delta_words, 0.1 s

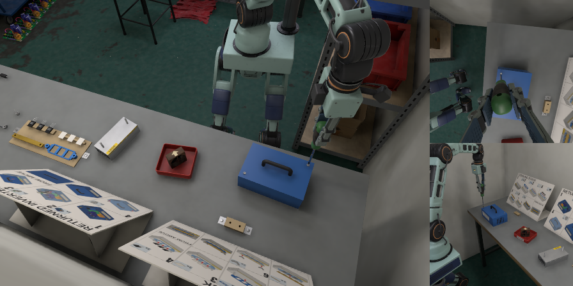R 236 624 416, 1 100 0, -2 0 -100, 30. Base. Camera 875, -5 84 53, 100 5 0

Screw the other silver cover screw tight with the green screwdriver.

R right 1 up 1 near 2 ccw 28 close 30 B500500500
